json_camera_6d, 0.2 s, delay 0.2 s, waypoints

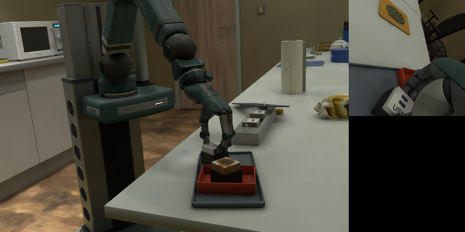R 90 63 785, -1 98 18, 59 15 -79, 35, tips 16 21 124, 21 71 125, 4 72 125. Base. Camera 318, -8 -97 -24
{"arm": {"position": [0.090, 0.063, 0.785], "rotation": [0.807, -0.097, 0.583, 0.591, 0.154, -0.792], "gripper": 0.035, "thumb": [0.016, 0.021, 0.124], "index": [0.021, 0.071, 0.125], "middle": [0.004, 0.072, 0.125]}, "base": [0.000, 0.000, 0.000]}

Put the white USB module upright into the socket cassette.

{"arm": {"position": [0.086, 0.019, 0.774], "rotation": [0.808, -0.094, 0.582, 0.589, 0.154, -0.793], "gripper": 0.022, "thumb": [0.018, 0.046, 0.117], "index": [0.020, 0.055, 0.121], "middle": [0.004, 0.064, 0.122]}, "base": [0.000, 0.000, 0.000]}
